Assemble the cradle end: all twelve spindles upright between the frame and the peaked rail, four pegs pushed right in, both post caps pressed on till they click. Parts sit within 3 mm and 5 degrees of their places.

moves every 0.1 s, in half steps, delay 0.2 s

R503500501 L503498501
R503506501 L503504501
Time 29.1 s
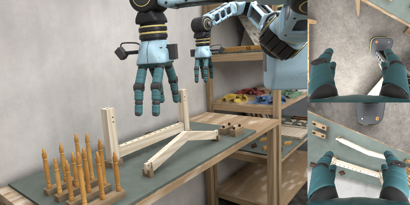C510 R553533564500600500464500407112t519434631i519566631m481566631r481434631e616456602 L503528406500600500536500593112t519566631i519434631m481434631r481566631e573477376

R503518501e500518500 L503518501e498518501
R503532501e500534500 L503532501e500534500
R503536501e502542499 L503536501e500544500
R503528501e500532500 L503526501e500534500
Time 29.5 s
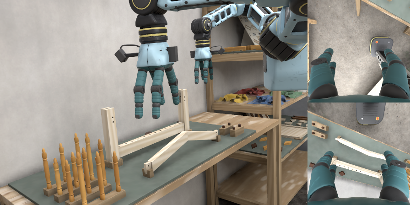C510 R553535564500600500464500407112t519434631i519566631m481566631r481434631e615456602 L503530406500600500536500593112t519566631i519434631m481434631r481566631e573478376

L504514501e500518500
hold
hold
hold
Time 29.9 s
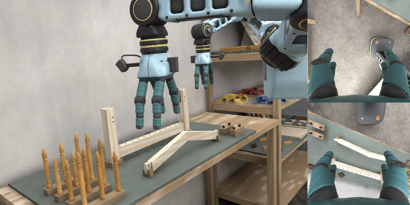C510 R553540564500600500464500407112t519434631i519566631m481566631r481434631e616462602 L503534406500600500536500593112t519566631i519434631m481434631r481566631e573484376

hold
B502500495
B506500484
L501498502 B512500471
B517501459
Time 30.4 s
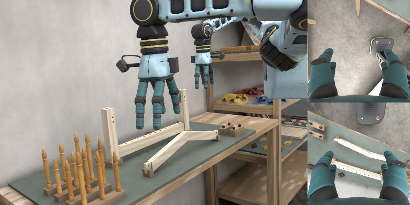C510 R554540564500600500463500407112t519434631i519566631m481566631r481434631e616463603 L503534407500600500537500593112t519566631i519434631m481434631r481566631e573484376

B521501449
B524500440
R503500501 B527499432
B529500427
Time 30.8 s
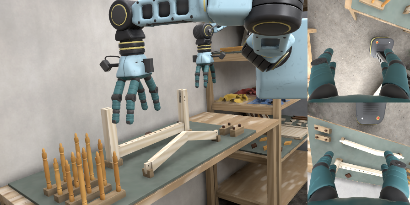C510 R557540574500600500452500412112t519434631i519566631m481566631r481434631e623463605 L487534424500600500547500588112t519566631i519434631m481434631r481566631e553484385

B530500425
B530499426
B529499429
B527500433
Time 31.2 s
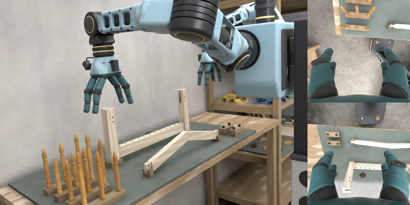C510 R565540592500600500435500424112t519434631i519566631m481566631r481434631e637463608 L465534460500600500565500576112t519566631i519434631m481434631r481566631e521484408

B524500440
B520500449
B515500460
B511501472
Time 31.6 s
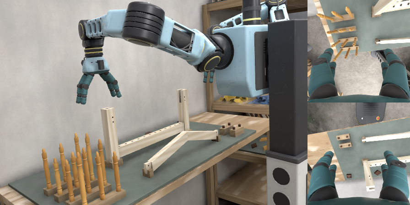C510 R577540607500600500420500439112t519434631i519566631m481566631r481434631e650463607 L452534498500600500580500561112t519566631i519434631m481434631r481566631e496484435

B506501485
hold
hold
hold
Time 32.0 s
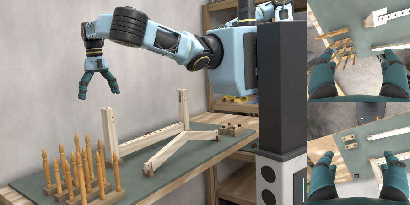C510 R583540612500600500415500447112t519434631i519566631m481566631r481434631e656462606 L449534516500600500585500553112t519566631i519434631m481434631r481566631e487484449

hold
hold
hold
R505498502
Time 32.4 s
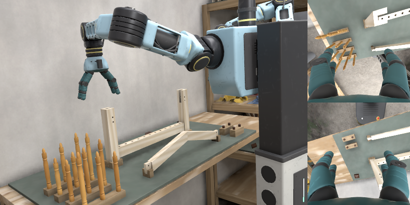C510 R583540612500600500415500447112t519434631i519566631m481566631r481434631e656463606 L449534515500600500585500553112t519566631i519434631m481434631r481566631e487484449

R513494508502500499500
R524490521506498500500e515496488
R535484534508496499500e525492481
R546478547510496499500e533490473
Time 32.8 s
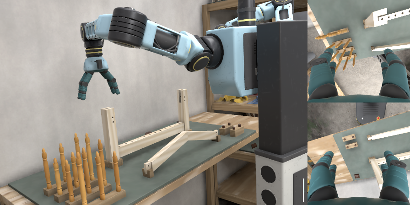C510 R584540612500600500415500447112t519434631i519566631m481566631r481434631e657463606 L449534515500600500585500553112t519566631i519434631m481434631r481566631e487484449

R560474555512496498500e542492468
R572468559514494497500e551496463
R585466561513492495500e559500456
R595464560511490496500e564506452
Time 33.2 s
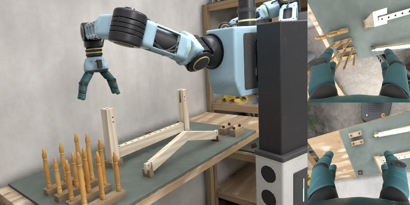C510 R591536621501600506417504445112t519434631i519566631m481566631r481434631e663462601 L449534515500600500585500553112t519566631i519434631m481434631r481566631e487484449

R604468554509488497500e567516449
R608472547508484497500e571524448
R609482538504480499500e569536450
R603492527502474499500e567546455
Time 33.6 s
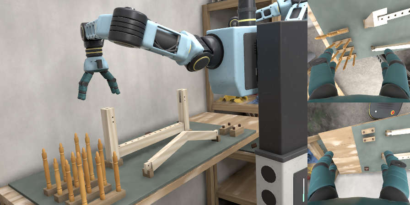C510 R607530632501599513420508440112t519434631i519566631m481566631r481434631e676464593 L449534515500600500585500553112t519566631i519434631m481434631r481566631e487484449

R593504518499468503500e563558461
R580516510497462503500e555568470
R563526503495456504500e546576481
R544534497493448505500e536582494
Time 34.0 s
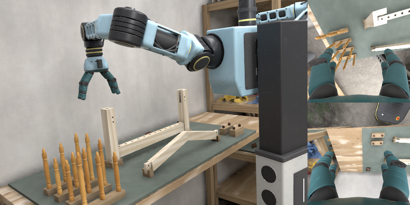C510 R625528638496599513431507428112t519434631i519566631m481566631r481434631e689472585 L449534515500600500585500553112t519566631i519434631m481434631r481566631e487484449

R526538495493440505500e527586505
R508540493495434504500e516582516
R491538493497430503500e505572526
R480534492498428501500e497564533
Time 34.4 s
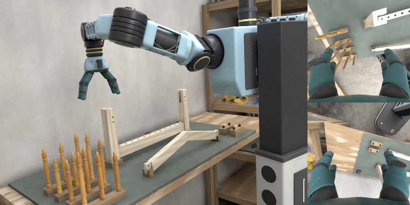C510 R634534638488599507456502410112t519434631i519566631m481566631r481434631e696487582 L449534515500600500585500553112t519566631i519434631m481434631r481566631e487484449

R472530493502426499500e490554537
R469522496503426497500e485546541
R470516498504428494500e479534541 Le499504498
R472510499504434492500e480520539
